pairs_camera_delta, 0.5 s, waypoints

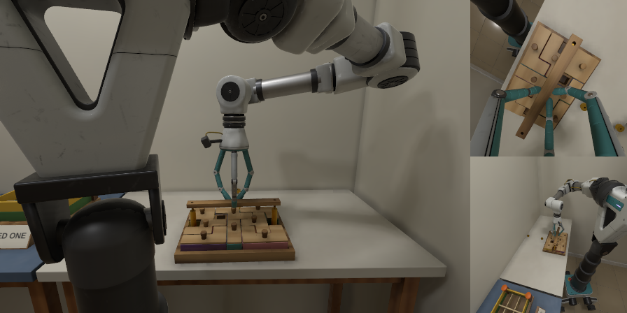R -3 121 646, 0 98 21, -1 -21 98, 22, tips 0 -25 200, 14 7 198, -9 7 199. Base. Camera 382, -1 -97 -24

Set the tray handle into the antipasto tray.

position x=+0 y=+14 z=+3 grip=-15 thumb thumb_x=+0 thumb_y=+9 thumb_z=-2 index index_x=+0 index_y=-4 index_z=+0 middle middle_x=+2 middle_y=-9 middle_z=-2 | base forward=+0 left=+0 turn_left=+0.0
